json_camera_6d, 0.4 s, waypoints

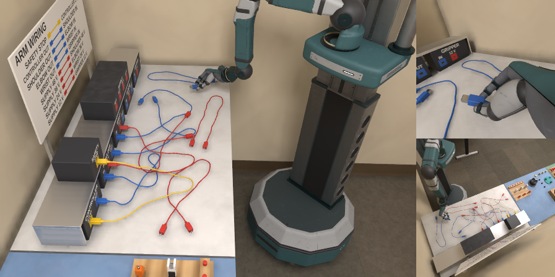R -48 -240 1734, -75 62 21, -32 -63 70, 2, tips 15 35 125, 16 60 126, 6 44 66. Base. Camera 1814, 1 -75 -66
{"arm": {"position": [-0.048, -0.240, 1.734], "rotation": [-0.574, -0.460, -0.678, -0.324, -0.632, 0.704], "gripper": 0.002, "thumb": [0.015, 0.035, 0.125], "index": [0.016, 0.060, 0.126], "middle": [0.006, 0.044, 0.066]}, "base": [0.000, 0.000, 0.000]}

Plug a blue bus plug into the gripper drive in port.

{"arm": {"position": [-0.049, -0.247, 1.728], "rotation": [-0.573, -0.460, -0.678, -0.324, -0.633, 0.704], "gripper": 0.000, "thumb": [0.017, 0.050, 0.119], "index": [0.019, 0.044, 0.120], "middle": [0.006, 0.045, 0.063]}, "base": [0.000, 0.000, 0.000]}
